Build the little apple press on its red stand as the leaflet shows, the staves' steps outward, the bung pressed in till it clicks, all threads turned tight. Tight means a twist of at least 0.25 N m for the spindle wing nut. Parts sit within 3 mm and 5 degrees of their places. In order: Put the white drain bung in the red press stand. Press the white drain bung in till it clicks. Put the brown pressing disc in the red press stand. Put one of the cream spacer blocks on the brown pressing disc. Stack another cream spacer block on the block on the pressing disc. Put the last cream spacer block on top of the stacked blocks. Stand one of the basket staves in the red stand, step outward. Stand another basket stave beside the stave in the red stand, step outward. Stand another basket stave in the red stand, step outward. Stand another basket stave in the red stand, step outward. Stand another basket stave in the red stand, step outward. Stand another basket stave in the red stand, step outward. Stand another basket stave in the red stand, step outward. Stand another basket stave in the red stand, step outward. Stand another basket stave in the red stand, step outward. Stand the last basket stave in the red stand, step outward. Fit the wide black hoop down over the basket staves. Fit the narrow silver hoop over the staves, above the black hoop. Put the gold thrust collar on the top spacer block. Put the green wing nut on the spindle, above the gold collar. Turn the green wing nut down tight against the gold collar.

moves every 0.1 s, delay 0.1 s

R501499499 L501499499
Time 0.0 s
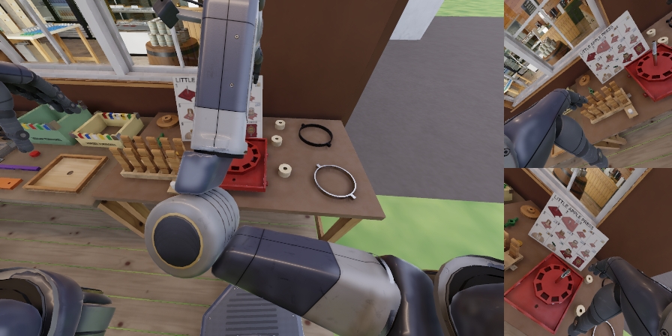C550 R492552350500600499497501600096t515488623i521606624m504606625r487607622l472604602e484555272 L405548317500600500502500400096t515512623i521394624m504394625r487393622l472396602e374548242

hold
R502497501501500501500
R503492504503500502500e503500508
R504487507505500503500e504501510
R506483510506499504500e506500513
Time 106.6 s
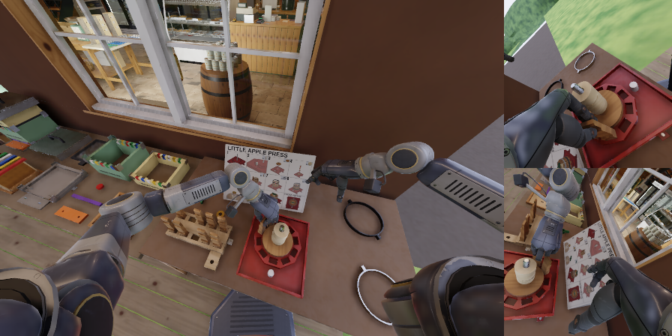C550 R560618328494600494427500568094t515489623i523602625m506593626r490540566l478539560e627563251 L512654315498600499407498537005t514466625i524449626m506444625r490457556l478459551e420602297

Li498506498
Rt500499500m500503500
hold
hold
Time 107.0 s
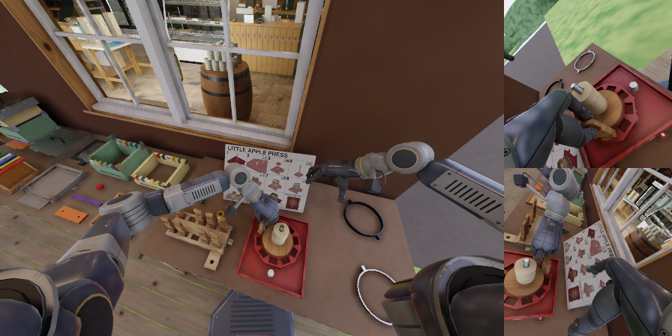C550 R560618328494600494427500568096t515488623i524601626m506607625r490540566l478539560e627563251 L512654315498600499407498537005t515466625i524448626m506444625r490457556l478459551e420602297

Rt500501500i500502499m500499500 Lt505478492
Rt500509502i500494500m500491500 L499500499t502489497i499504499m500504498
Rt500512502i500492500m500488500 Lt500501500i500499500m500499500
Rt500515501i500492499m500488500 Lt500502500i500498500m500498500
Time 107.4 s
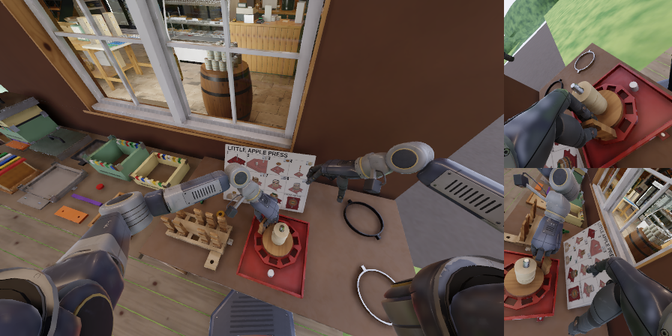C550 R560618328494600494427500568087t515495625i523595626m506598625r490540566l478539560e627563251 L512655315498600499407498537007t514467625i525447626m506443625r490457556l478459551e420602297

Rt500511500i500492499m500488500 Lt500503500i500497501m500497500
Rt500509500i500491500m500488500 L499496499t501502500i500495501m500496500
R498499499t500510500i500489500m500488500 L499492499t501506499i501486499m500492500r500501502l500501501
R494500498500502500500t500510500i500489500m500488500 L499487499t501503499i499488499m500495500r500503504l501503503
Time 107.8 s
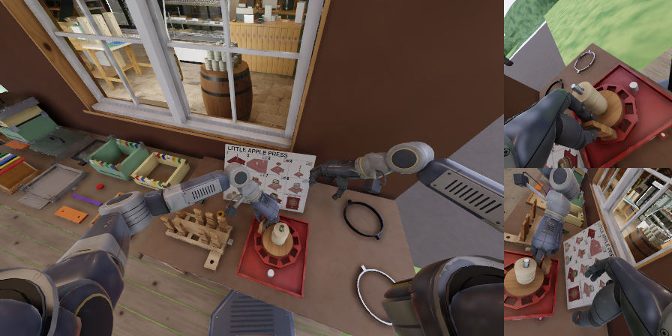C550 R560618329494600494427500569060t515509625i523583626m506583625r490540566l478539560e627563251 L512653315498600499407498537016t515471625i524443627m506438625r490457557l478459552e420602298

R488501498500504500500t500509500i500489500m500488500 L499481499t500501499i500491498r500503505l501502505
R478503498501507499500t500509500i500495500m500495500 L496475499500499500500i500497499r500501506l500500504
R470505497501510499500t500508500i500495500m500495500 L492471499500497500500t500499500l500500503e492487504
R461507496500513499500t501512498i500492499m500492498r500500499l501500499e494491531 L485472501500495500500t500499500r500499503e485487500
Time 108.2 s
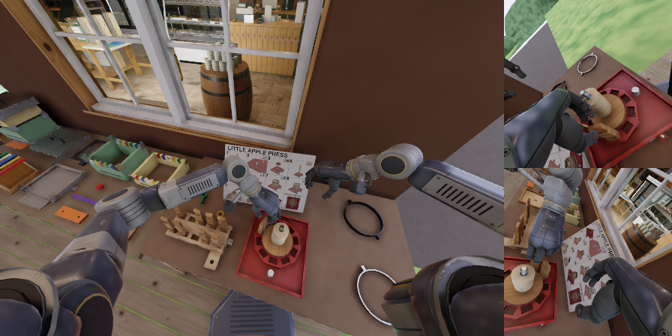C550 R551620328494600495435500576038t515520625i523574626m506573626r490540566l478539560e626559257 L511643315498600499406498535022t515472624i524435625m506435625r490460563l478461557e418598299

R453508495500515498500t500502500i500497500m500498500r500500501l501500500e490508543 L477476501500492500500r500500502l500500502e491494498
R449508496501517498500r500500501e483520554 L467482502500489500500r500500502e471497484
R447509497501519499500t499497500e472525562 L458488503501485499500l501500502e463498474
R447511496501520499500e460529566 L452494504500483499500l501500501e462502466
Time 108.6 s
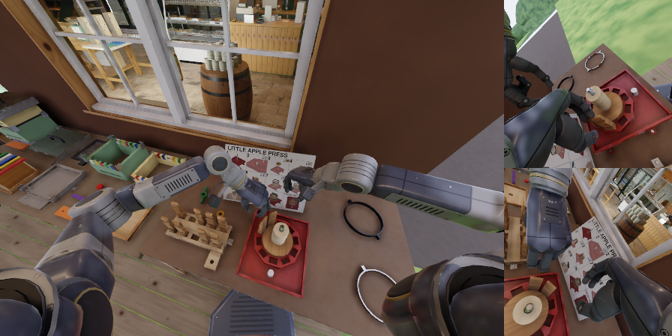C550 R530624327495600497455501590033t515523625i523570626m506571625r490540566l479539560e618566279 L497635317498600499402498519022t515472624i524435625m506435625r490460566l478461559e405596292

R448514496501519499500e449530565 L449498504500482500500e465505461
R450518497501518499500e440529558 L448499504500482500500e468504458
R452522497501517498500e434529548 L449499504500482500500e473503456
R454526496501516498500e432528536 L449499504500482500500e478502456
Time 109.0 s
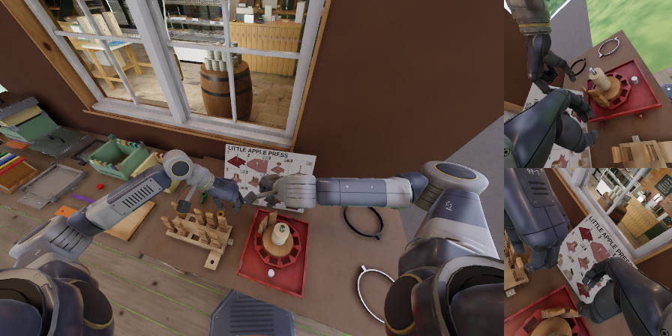C550 R508632326496600499482501598033t515523624i523570626m506571625r490540567l479539560e594579304 L475634319499600499400499490022t515472624i524435625m506435625r490459566l479461559e391598272

R455530496501516499500e433527525 L449499504500482500500e482501457
R456531496501515499500e435525516 L449499504500481500500
R457531496500515499500e436518510 L449498504500481500500
R458530496500515499500e438515503 L449498504500482501500
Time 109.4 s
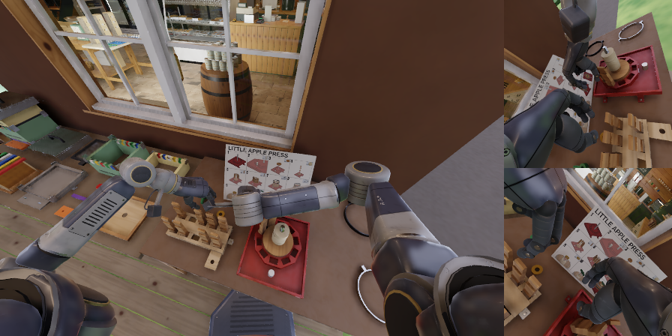C550 R488646325498600500506501600033t515523624i523570626m506571625r490540567l479539560e564589313 L452633321501600499407500462022t515472624i524435625m506435625r490459566l479461559e384599253

R460529497501514499500e442516496 L450499504500482501500
R466525497501512499500e452514493 L451499504500482500500
R474520497500509499500e462510492 L454498504500483500500
R482513498500506500500 L461498503500486501500
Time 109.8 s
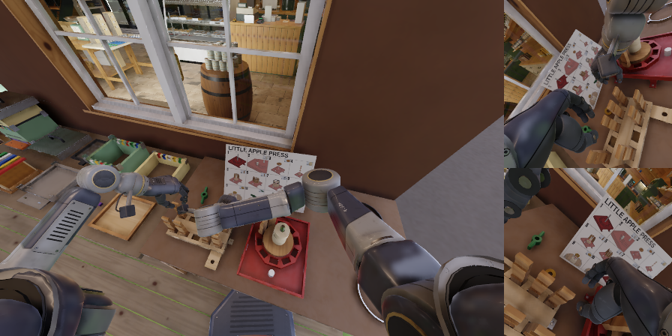C550 R473657324501600500525500597033t515523624i523570626m506571625r490540567l479539560e543595310 L430633324501600499421500438022t515472624i524435625m506435625r490459566l479461559e384599239

R489508499500504501500 L469499503500488501500
R495504499 L479499502500491501500
L487499501501495501500
L494499499501498500500
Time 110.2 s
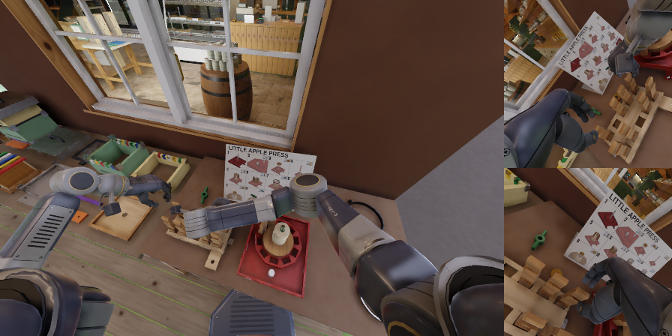C550 R469660324500600500528500596033t515523624i523570626m506571625r490540567l479539560e538596309 L419633325501600499430500428022t515472624i524435625m506435625r490459566l479461559e384599235

L498499499500499500500
hold
hold
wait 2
R502499499 L503499498
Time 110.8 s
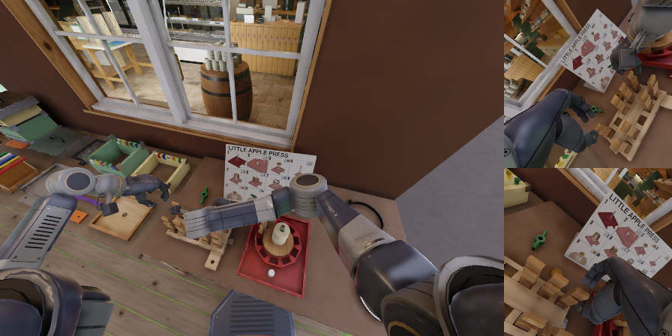C550 R469660324500600500528500596033t515523624i523570626m506571625r490540567l479539560e538596309 L418633325501600499431500428022t515472624i524435625m506435625r490459566l479461559e384599235

R503499500 L504499499
hold
hold
hold
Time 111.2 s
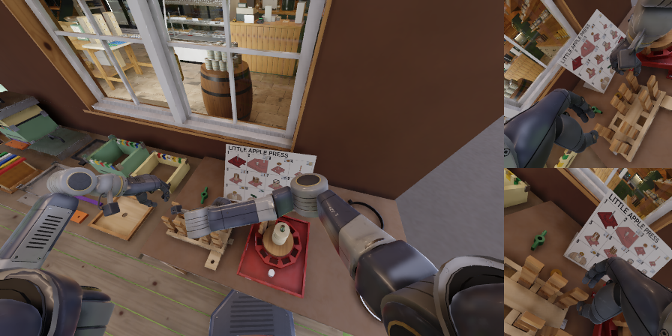C550 R470660324500600500528500596033t515523624i523570626m506571625r490540567l479539560e539596309 L419633325501600499431500428022t515472624i524435625m506435625r490459566l479461559e384599235

R501504500500501500500t500505501i500494500m500495500
R501510501500502500500
R500513500t500505500i500494500m500494500
R500514500t500506500i500494500m500495500
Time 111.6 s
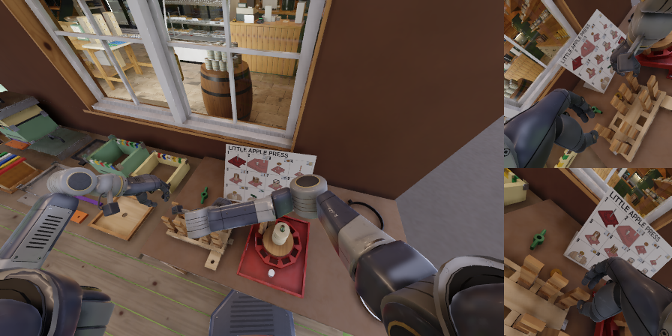C550 R470663324500600499530501595024t515527625i523565626m506566626r490540567l479539560e538598308 L419633325501600499431500428022t515472624i524435625m506435625r490459566l479461559e384599235

R501512500t500506500i500494500m500495500
R501508499t500505500i500494500m500494500
R501504499t500506500i500493500m500494500
Rt500506500i500493500m500494500
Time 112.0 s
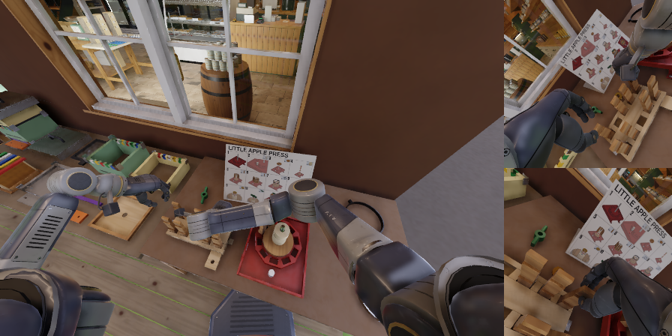C550 R469668324500600499530501595011t515533625i523558626m506560626r490540567l479539560e538600306 L419633325501600499431500428022t515472624i524435625m506435625r490459566l479461559e384599235

Rt500504500i500496500m500494500
Rt500505498i500496498m500498499r500500499
Rt501513495i499493497m500496497r500500498l500500498
Rt502520493i498491496m500493496r500500497l500500497
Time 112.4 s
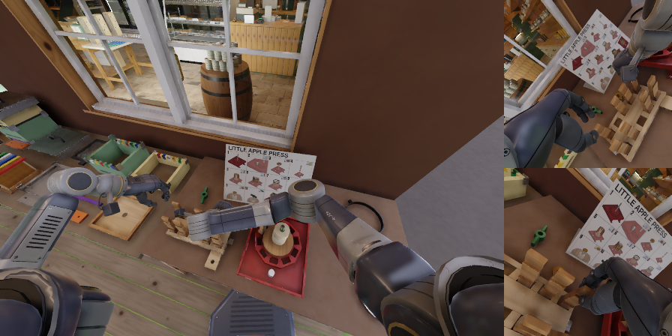C550 R469668325500600500530501595007t515534625i524555626m506556626r490540566l479539560e538600306 L419633325501600499431500428022t515472624i524435625m506435625r490459566l479461559e384599235

Rt502521492i497490496m499492495r500500497
Rm499491496r500500497l501501497
Rr500500497
Rt503519493r500500497l501501498
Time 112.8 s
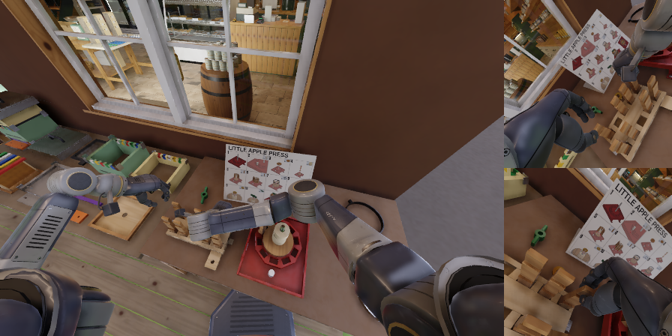C550 R470668325500600500530501595005t514536624i524555626m506557625r490540562l479539556e538600306 L419633325501600499431500428022t515472624i524435625m506435625r490459566l479461559e384599235

Ri498489496r500500497l500500498
R501497499e498496502
R501493499r500501497l500500498
R501486499
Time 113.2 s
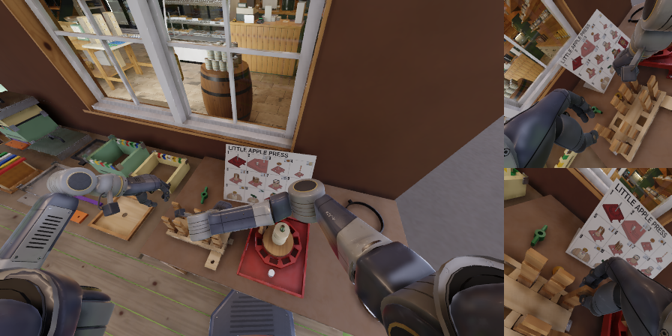C550 R470667324500600500530500595005t515536625i524555626m506557626r491540559l479540553e538599307 L419633325501600499431500428022t515472624i524435625m506435625r490459566l479461559e384599235

R501479499
R502471499500498500500r499501499l500501499
R504466499500495500500e508484510
R508464499500490500500e515481512
